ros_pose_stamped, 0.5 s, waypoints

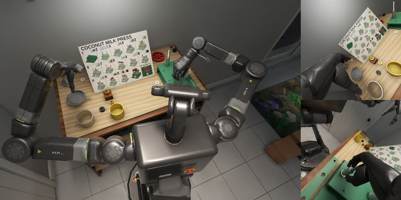R 445 -183 148, 0 0 -100, -33 94 0, 24, tips 15 28 124, 24 66 126, 7 66 125, -10 41 66, -22 39 60. L 372 368 320, 0 0 -100, -98 18 0, 96, tips 15 12 123, 21 -106 124, 4 -106 125, -13 -107 122, -28 -104 102. Base. Camera -229 139 977, 54 -12 -83, -19 -98 1
right_pose: {position: {x: 0.4449, y: -0.1832, z: 0.1478}, orientation: {x: -0.166, y: 0.986, z: 0.001, w: 0.001}}
right_gripper: {position: 0.0237}
right_thumb: {thumb_x: 0.0146, thumb_y: 0.0277, thumb_z: 0.1244}
right_index: {index_x: 0.0241, index_y: 0.0665, index_z: 0.1256}
right_middle: {middle_x: 0.0066, middle_y: 0.0662, middle_z: 0.1251}
right_ring: {ring_x: -0.0099, ring_y: 0.0406, ring_z: 0.0657}
right_little: {little_x: -0.0216, little_y: 0.0388, little_z: 0.0596}
left_pose: {position: {x: 0.3716, y: 0.3679, z: 0.3202}, orientation: {x: -0.641, y: 0.767, z: 0.003, w: 0.001}}
left_gripper: {position: 0.0960}
left_thumb: {thumb_x: 0.0150, thumb_y: 0.0120, thumb_z: 0.1231}
left_index: {index_x: 0.0211, index_y: -0.1057, index_z: 0.1242}
left_middle: {middle_x: 0.0040, middle_y: -0.1062, middle_z: 0.1253}
left_ring: {ring_x: -0.0125, ring_y: -0.1069, ring_z: 0.1215}
left_little: {little_x: -0.0281, little_y: -0.1044, little_z: 0.1022}
base: {forward: 0.0000, left: 0.0000, turn_left: 0.000}

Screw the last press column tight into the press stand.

right_pose: {position: {x: 0.4463, y: -0.1812, z: 0.1479}, orientation: {x: -0.545, y: 0.838, z: 0.000, w: 0.004}}
right_gripper: {position: 0.0233}
right_thumb: {thumb_x: 0.0148, thumb_y: 0.0275, thumb_z: 0.1245}
right_middle: {middle_x: 0.0066, middle_y: 0.0663, middle_z: 0.1251}
right_ring: {ring_x: -0.0100, ring_y: 0.0408, ring_z: 0.0650}
right_little: {little_x: -0.0213, little_y: 0.0387, little_z: 0.0597}
left_pose: {position: {x: 0.3721, y: 0.3693, z: 0.3198}, orientation: {x: -0.641, y: 0.767, z: 0.002, w: 0.000}}
